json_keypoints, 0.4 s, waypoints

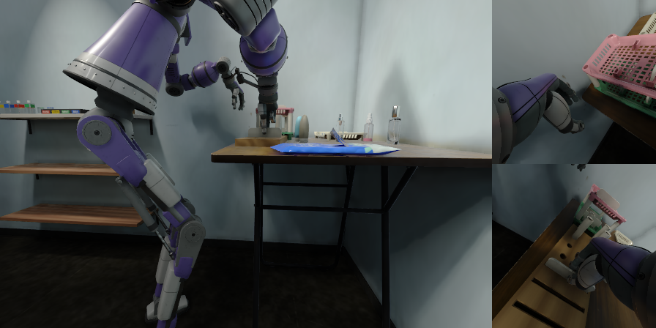R 353 -120 797, 0 0 -100, 57 82 0, 0, tips 16 38 124, 24 53 125, 7 52 125, -10 40 58. L 425 328 917, 0 0 -100, -82 -58 0, 43, tips 15 -18 124, 24 -75 126, 7 -76 125, -10 -40 66. Base. Camera -29 -830 806, 39 91 -16, 92 -40 0
{"right": {"points": [352.1, -120.3, 917.0, 347.0, -128.5, 797.0, 358.3, -112.1, 797.0], "thumb": [15.7, 37.7, 123.7], "index": [24.1, 52.8, 125.4], "middle": [6.9, 52.2, 125.0], "ring": [-9.7, 40.5, 58.2]}, "left": {"points": [425.2, 328.1, 1037.0, 399.3, 310.0, 917.0, 450.9, 346.4, 917.0], "thumb": [14.8, -17.7, 124.4], "index": [24.1, -75.4, 125.7], "middle": [6.5, -76.3, 125.1], "ring": [-9.8, -40.4, 65.9]}, "base": [0.0, 0.0, 0.000]}

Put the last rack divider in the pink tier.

{"right": {"points": [351.4, -120.7, 936.7, 346.1, -129.0, 816.7, 357.5, -112.6, 816.7], "thumb": [17.3, 54.2, 117.2], "index": [21.6, 43.3, 121.4], "middle": [5.9, 43.8, 120.9], "ring": [-9.7, 41.2, 56.9]}, "left": {"points": [425.4, 328.2, 1036.8, 399.6, 310.2, 916.9, 450.9, 346.4, 916.8], "thumb": [14.7, -17.8, 124.4], "ring": [-9.8, -40.4, 65.6]}, "base": [0.0, -0.1, 0.000]}
